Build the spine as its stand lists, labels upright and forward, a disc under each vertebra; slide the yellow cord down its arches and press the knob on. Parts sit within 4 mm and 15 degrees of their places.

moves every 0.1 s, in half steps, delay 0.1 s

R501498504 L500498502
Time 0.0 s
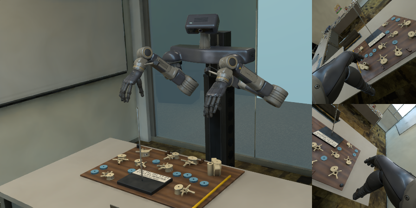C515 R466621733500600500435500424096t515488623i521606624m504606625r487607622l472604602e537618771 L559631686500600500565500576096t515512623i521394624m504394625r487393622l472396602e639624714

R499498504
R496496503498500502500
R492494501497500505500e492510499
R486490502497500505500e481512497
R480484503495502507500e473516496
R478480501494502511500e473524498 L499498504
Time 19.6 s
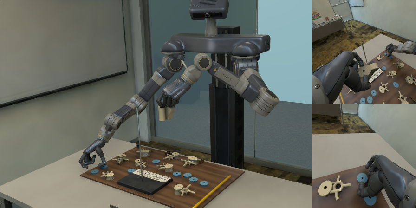C515 R417685665508591459402500480029t516517607i516577607m506543574r490540566l479539560e467640766 L503607641475590535581500558017t517476607i518432608m506455563r490457556l478459551e604608635

L436422478500476500500e430426491
L427436475500478502500e427432499
R502498500e495494497 L423450474498478502500
L430470477498480500500
L440488481498484500500
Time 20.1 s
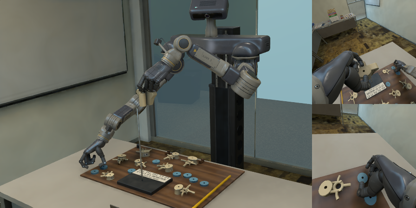C515 R417685665508591459402500480029t516517607i516577607m506543574r490540566l479539560e466640766 L483590634469591528567500574017t517476607i518432608m506455563r490457556l478459551e585588633

L457502484500490500500
L472502488500494502500
L487502494
hold
hold
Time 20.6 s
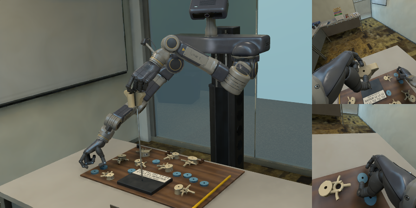C515 R417685665508591459402500480029t516517607i516577607m506543574r490540566l479539560e466639766 L473590631467591526562500579017t517476607i518432608m506455563r490457556l478459551e575584636

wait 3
L504498501
hold
L504498501
hold
hold
L502500498500498500500
L501504496
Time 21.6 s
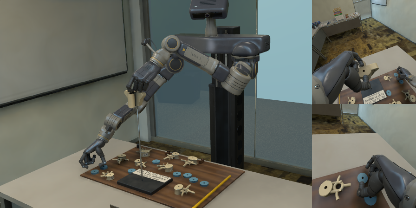C515 R417685665508591459402500480029t516517607i516577607m506543574r490540566l479539560e466639766 L474590631466590526562500579017t517476607i518432608m506455563r490457556l478459551e576584636

L501506496500498500500
L502508498t502487495
L502508500
L504510501
L504510501
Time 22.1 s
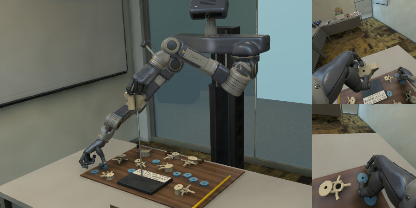C515 R417685665508591459402500480029t516517607i516577607m506543574r490540566l479539560e466639766 L474592630466590526561500580017t518476607i518432608m506455563r490457556l478459551e576586636

L502510500
hold
L502500502
hold
hold
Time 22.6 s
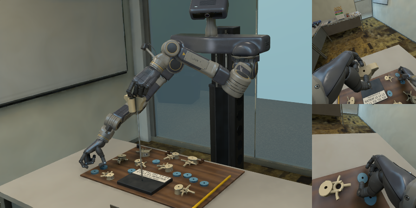C515 R417685665508591459402500480029t516517607i516577607m506543574r490540566l479539560e466639766 L474595630466590526561500580017t518476607i518432608m506455563r490457556l478459551e576587635

R504506501
R506516501
R506522499500498500500
R504524499
R504522501
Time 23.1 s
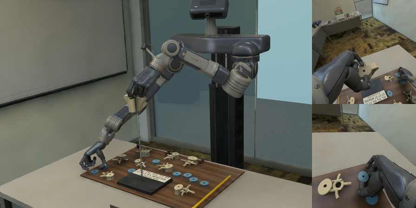C515 R418688665508591459402500480029t516517607i516577607m506543574r490540566l479539560e467640766 L474595630466591526561500580017t518476607i518432608m506455563r490457556l478459551e576587635

R504516501
R502512502
R502512502
R502514500
hold
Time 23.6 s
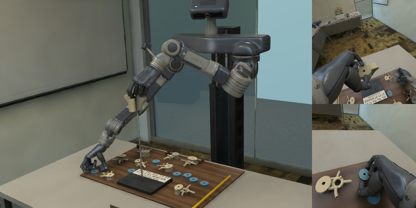C515 R418691665509590458402500479029t516517607i516577607m506543574r490540566l479539560e468641766 L474594630466590526561500580017t518476607i518432608m506455563r490457556l478459551e576587635

hold
R502510502t500505500i500495500 L500514500
R502506502 L500530500
L502552500
R500504500t500505500i500495500 L502568502
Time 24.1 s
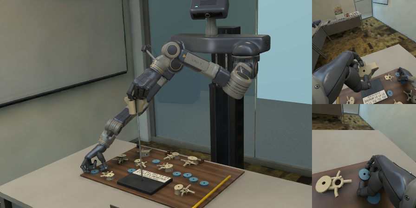C515 R419692665509591459402500479026t516518606i516574607m506543574r490540566l479539560e468641766 L474599630466591526561500580017t518476607i518432608m506455563r490457556l478459551e577592635

Ri501495500 L502586502500498500500e518550501
L502600500e521552503
Rt500504500i500495500 L502606502e519558507
Ri500495500 L502608502e518562511
Rt500499500i500498500 L502606500e514558514
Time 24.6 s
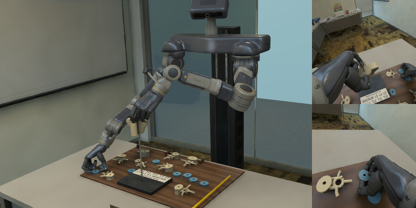C515 R419692664509591459402500479021t517520606i517568607m506543574r490540566l479539560e468641765 L474622630466591526560500580017t519476607i519432608m506455563r490457556l478459551e582604636

Rt500503499i501497498m500500499r500500499l500500499 L500606500e513556516
Rt500508498i502493496m500500497r500500497l501500497 L500606500e511552519
Rt500512497i502489495 L502606502e509550521
Rm500500497r500500497 L502602500e508546523
R498502502t500512496i502487495m500500497r500500497l501500497 L502598500e503542522
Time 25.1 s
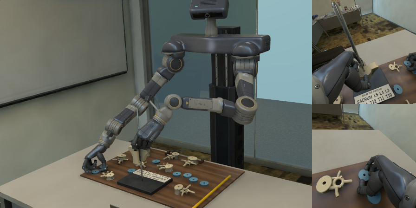C515 R419692664509591459402500479018t518522606i518567607m506543572r490540564l479539557e468641765 L474652630466591526560500580017t519476607i519432608m506455563r490457556l478459551e586619641

R500490502m500500497 L500582502e501534520
R502476500i502486494m500500497r500500497 L500564502t501490496i501510495e499526516
R506458497t499509497i501487495m500500497r500500497l500500498 L502542502t500496499i500504499e498514510
R514444496t499505498i501491497m500500497l500500498 L502524502t500501500i500499500
R524430488t499504498i502492497m500500497r500501497l500501498e483482495 L502510502t499502500i500498500
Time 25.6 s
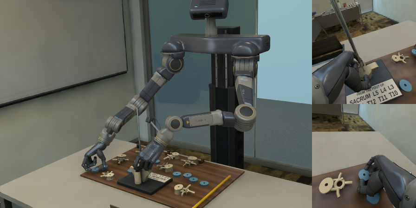C515 R419687664509591459402500480017t518523607i517568608m506544568r490540560l479539554e467640766 L474673630466591526560500580017t519476607i518432608m506455563r490457556l478459551e586628645

R532420483500498500500i501492497m500500497e478478489 Lt499504500i500496500
R537416478l500501499e479476483 Lt499505500i500495500
R542414473500496500500m500501498r500501499l500501499e480474475 L502498500t497508500i498490500m500501505r500502504l500500503
R546412473e481472469 L504488499t498504499i497489500m500500506r500501504l500501503
R547412474e482468464 L506480497i497490500m500500506r500502507l501502506
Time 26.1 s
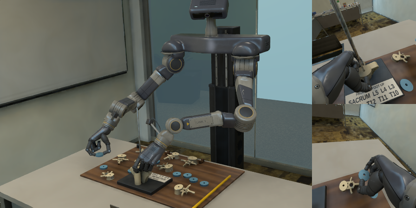C515 R427666659509591459402500478018t517523607i517568608m506544564r490541557l479540552e463635763 L474675630466591525560500580025t518482607i518427607m506456564r490457556l478459551e586628646

R547414474500498500500r500501499l500501499e482464460 L517470489i499499500m500500506r500500504l500501503
R548414472500496500500e483462456 L532466483i500502500m500501505r500500504
R546412473e485458454 L553474488500504500500i500504500r500500502l500500502
R546412473500498500500t499504498r499502499e488454451 L571486501500506500500i500502500m500500502r500500502
R549414474500498500500e492454449 L577496528500506500500r500500502
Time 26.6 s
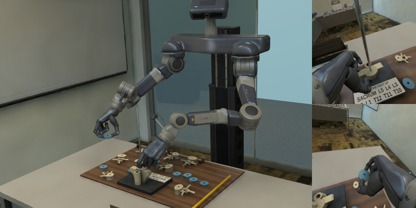C515 R440642651510591459403500476018t517523607i517568608m506545563r490542556l478542551e458625753 L481668627466591526561500579030t516484607i516422608m506457573r490459564l478460556e593627644

R549414474500496500500e496452446 L575502555500508500500l501500502
R547414474e498446446 L570506570500510500500r500501501
R544414473e502444447 L567508577500510500500
R548418470500498500500e509444444 L563508577500510498500
R554424469500496500500e515446443 L563506577502510498500
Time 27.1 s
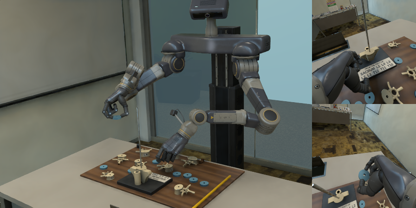C515 R454616642511591459403500474018t517523607i517568608m506545563r490543556l478542551e457608735 L502669643468591528567501574029t516484607i516422608m506456574r490460566l479461559e616636653

R562436466e523450442 L565506577502508500500
R565452463500498500500 L565508579500508500500
R561472464 L565508579500510498500e561506543
R552490470 L563510577502510498500e562494535
R537498480498498500500 L560516572502510498500e560488533
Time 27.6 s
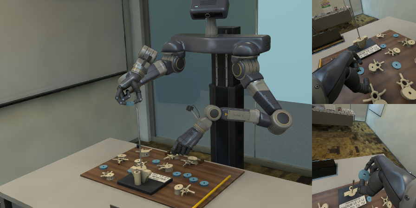C515 R469603633512591460404500472018t517523607i517568608m506545563r490543556l478542551e463599723 L518670662470591530572501569029t516484607i516422608m506456574r490460566l479460559e630640664

R526502488 L555522566500510498500e558484531
L543528554e546482525
R504500499 L531532540500506500500e533486519
L518530524
L508524511
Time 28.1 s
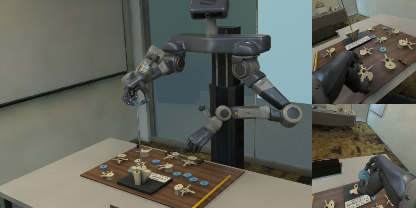C515 R475604629512591459404499471018t517523607i517568608m506545563r490543556l478542551e466598720 L531677677472591532577501564029t516484607i516422608m506456574r490460566l479460559e645637672

L503512504
hold
L500500502
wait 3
L498500502
hold
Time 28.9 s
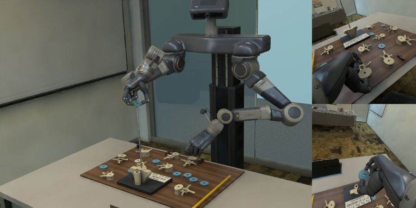C515 R475604629512591459404499471018t517523607i517568608m506545563r490543556l478542551e466598719 L533680678473591532577500564029t516484607i516422608m506456574r490460566l479460559e646636673

L498498502
hold
hold
hold
R499504504 L500508502500498500500
R497508505 L500518502500496500500
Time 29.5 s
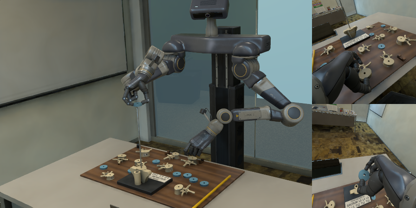C515 R475604629512591459404499471018t517523607i517568608m506545563r490543556l478542551e466598719 L532680678473591532577501564029t516484607i516422608m506456574r490460566l479460559e646637673

R496510503 L500524500500496500500
R498510502 L500526500
R501510504t498504498 L500522502
R501512504 L500512502t500496500i501504500
R500520502 L500506502t500495500i501505500
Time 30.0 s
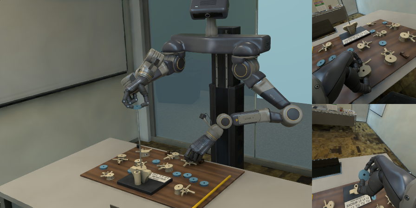C515 R474607630512591459404499471018t516523607i517568609m506545563r490543556l478542551e466601721 L532686678472591532576500565028t516484607i516423608m506456574r490460566l479460559e645638676

R500530502
R501548504 Lt500496500i500505500
R501566504e499538516 Li500505500
R500584502e499542520 Li500505500
R500596502e503550522 Li500502500
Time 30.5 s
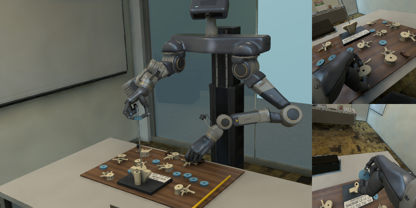C515 R474623629512591459404499471018t516523607i517568609m506545563r490543556l478542551e466610724 L532687678472591532576500565019t516478607i517430608m506456574r490460566l479460559e645638676

R501602504e506554523 Lt500500499i500502499
R499602504e508552525 Lt500495498i501507497m500500497r500500498l500500498
R500602502e512548522 Lt501490497i502511495r500500497
R500602502e515546520 Lt501489497m500500497l501500497
R501598504e515542520 L500500502t501487496i502513495m500500497r500500497
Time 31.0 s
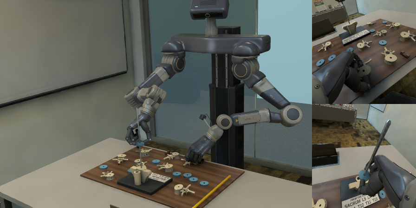C515 R474652629512591459404500471018t516523607i517568609m506545563r490543556l478542551e469624731 L532687678472591532576500565018t516477607i517432607m506456571r490460563l478460557e645638676

R501592504e517536516 Lm500500497r500500497l501499498
R501576504t500503498e514528512 Lt501487496m500500497l501499498
R500558502i501493497 L500498502m500500497r500500497l500500498
R500538502t500501499i500498499 L500488502m500500497l500500498
R500522502t500499500i500501500 L500476500
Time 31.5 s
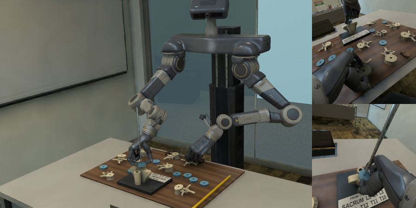C515 R474671630512591459404500471018t516523607i517568609m506545563r490543556l478542551e472631734 L532686678472591532576500565017t516477607i517432608m506456567r490460560l479460554e645638675

R500510502t500497500i500502500 L495458493m500500497r500499497l500499498
Rt499496500i499503500 L491442483
Rt499495500i500504500 L485430470500498500500
R501498504t499494500i499510499m500499505r500498504l500498504 L479422457m500499499r500499499l500499499
R499490504t500497500i499511499m500498507l500499503 L474418447500498500500
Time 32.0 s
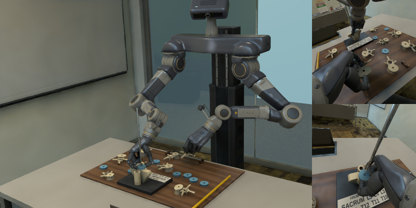C515 R475672630512591459404499471026t515518607i517573608m506544564r490543556l478541551e473632734 L529670671472591532575500566017t516477607i517432608m506456564r490459557l478459552e641637668

R497480507i499507499m500499509r500498507l501498506 L471418444
R493470519t501500500i500501500m500500506l501499502 L471418442r500498499
R491468536i500498500m500501504r500500502l500500502 L468416440498498500500
R493478558500506498500i500497500r500500502l500500502e484510537 L468416440e455450432
R498492575500510500500m500500502r500500502e487520549 L465416445e456442436
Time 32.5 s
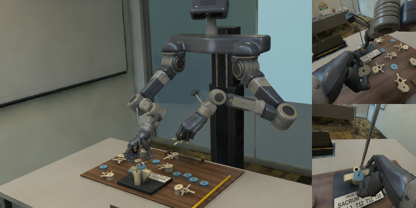C515 R473666637511590459404500473030t516516607i516578607m506544573r490541563l478540556e469633740 L520647654472591531574500567018t516477607i517432608m506455563r490457556l478458551e628628651

R509504586500516500500i500499500m500500501e500532555 L462414451500496502500e450440441
R524514591502520500500r500500502l501500502e514540552 L457414458e445438446
R533520592502520500500e522542551 L450414465e438436451
R537522591500520500500e526540551 L445412474498498500500e433436458
R538524589500522500500r500499501e532540550 L441412485e428434465
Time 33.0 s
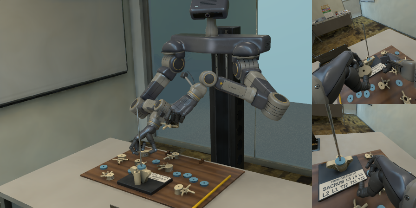C515 R479670661504591458401500490029t516516607i516577607m506543574r490541566l479540559e473643755 L507624643471591531573500568018t516477607i517432608m506455563r490457556l478458551e612611636

R540528587500522500500e538538547 L438414491500498500500e427434473
R539532581500520500500e538534547 L436418492500498502500e426436481
R533536572502518500500e537528545 L431422488e425438489
R525540557502516500500e532520536 L428434481500498500500
R516540540500512500500 L425450473500496500500
